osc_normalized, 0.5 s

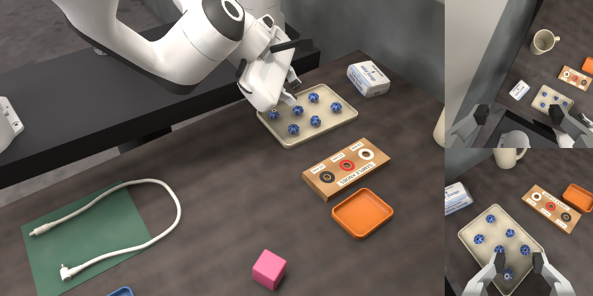R 367 263 105, 50 51 -71, 73 -69 2, 36. L 377 535 296, 33 18 -93, 51 -86 1, 80. Camera 863 -97 602, -63 25 -73, 44 90 -7

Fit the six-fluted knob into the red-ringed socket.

[-0.149, 0.217, -0.233, 0.057, -0.030, -0.100, 0.10, 0.000, 0.000, 0.000, 0.000, 0.000, 0.000, -1.00]
